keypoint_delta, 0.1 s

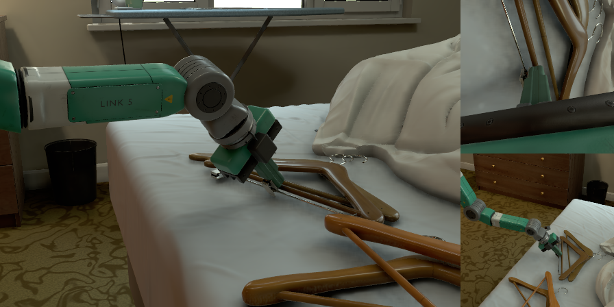R 71 281 820, 50 75 44, 56 -67 49, 0. Camera 309, 0 28 96, 100 1 0

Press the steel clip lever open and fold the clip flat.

R502507502501500500501500500
